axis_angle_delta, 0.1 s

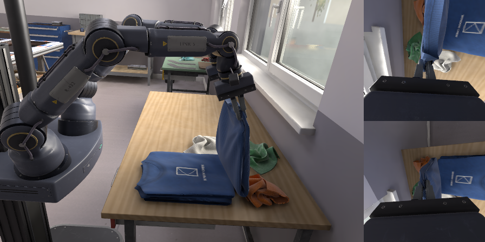R 683 -107 1131, 37 1 -93, -93 -3 -37, 7. L 676 112 1131, 38 1 -93, -93 -3 -38, 7. Base. Camera 487 -826 1421, 2 91 -41, 100 1 7

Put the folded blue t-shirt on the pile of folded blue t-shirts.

right position: -2.2 -0.1 -1.3; rotation: 0.37 -0.78 -0.50 0.2; gripper: 0.4
left position: -2.1 0.0 -1.3; rotation: 0.07 -0.90 -0.42 0.1; gripper: 0.5
base: 0.0 0.0 0.0
